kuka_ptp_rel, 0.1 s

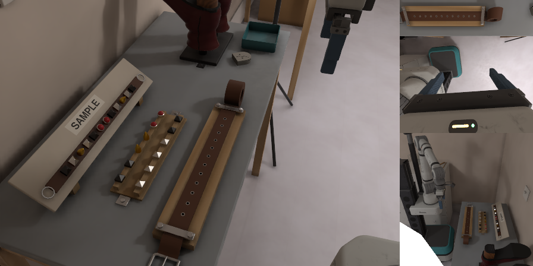R joints 62 -1 115 0 66 -62, 240 -336 274, 0 0 -100, 0 -100 0, 110. Torso joints 403. Camera 329 241 586, 17 -70 -70, -97 -24 1

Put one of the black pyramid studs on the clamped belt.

GRIP(70.0)
